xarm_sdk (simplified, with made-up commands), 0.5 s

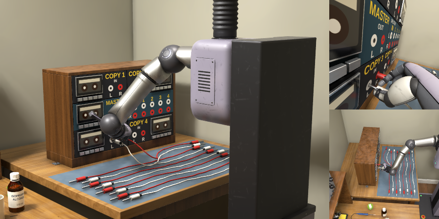R 612 -74 878, 68 -16 -71, 0 -98 22, 0, tips 14 30 103, 14 50 104, 6 36 57, -8 34 51. Base. Camera -802 1023 1334, 71 -68 -19, -69 -72 0
arm.set_servo_cartesian([611.9, -73.6, 877.8, 163.1, -42.0, 11.3])
arm.set_gripper_position(2)
arm.move_thumb(13.9, 30.2, 103.0)
arm.move_index(13.7, 49.6, 104.2)
arm.move_middle(5.6, 36.3, 56.7)
arm.move_ring(-8.3, 34.0, 51.5)
base.move(0.0, 0.0, 0.0)

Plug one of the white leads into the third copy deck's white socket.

arm.set_servo_cartesian([613.7, -74.1, 874.8, 163.2, -41.9, 11.3])
arm.set_gripper_position(143)
arm.move_thumb(12.7, 20.3, 104.5)
arm.move_index(12.6, 58.5, 105.4)
arm.move_middle(5.6, 36.0, 62.5)
arm.move_ring(-8.3, 33.7, 55.5)
